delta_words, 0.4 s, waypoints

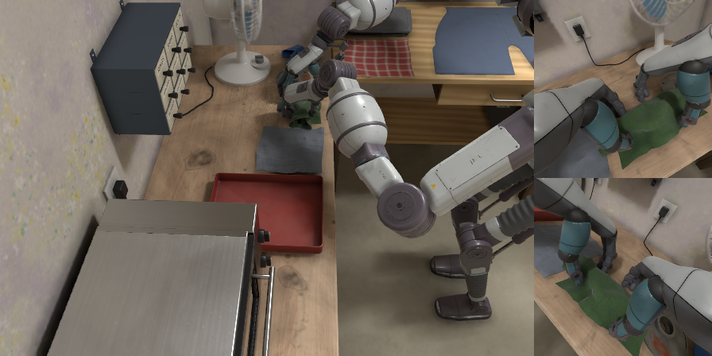R 76 1014 1314, 1 99 -15, -97 -3 -26, 86, tips 21 5 153, 30 111 155, 6 112 154. L 68 1007 1212, 6 96 27, 98 -1 -18, 45, tips 22 -23 154, 30 -86 155, 6 -90 155. Base. Camera 1855, -3 74 67, 100 4 0

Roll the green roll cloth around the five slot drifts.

R right 7 down 1 tipaway 0 open 1t500500501i500501500m500500500 L down 2 away 1 tipaway 0 close 15t499494499i500502499m500504500 B500500500
